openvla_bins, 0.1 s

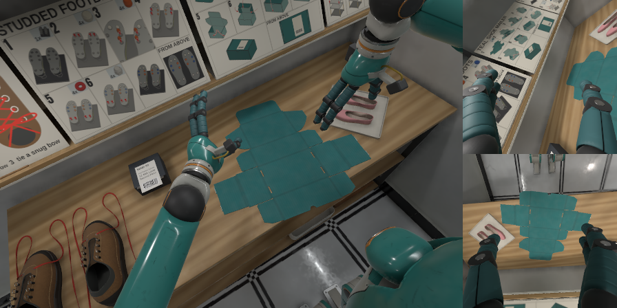R 262 -104 549, 10 53 84, -87 45 -19, 126, tips 0 -75 146, 12 74 147, -12 74 147. L -28 -78 584, 23 -72 65, 59 64 50, 126, tips 0 75 145, 12 -74 147, -12 -74 147. Base. Camera 1636, -10 -54 -84

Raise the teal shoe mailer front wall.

128 128 128 128 128 128 255 128 128 128 128 128 128 128 128 128 137 150 136 103 143 115 255 128 128 128 128 128 128 128 128 128 128 128 128
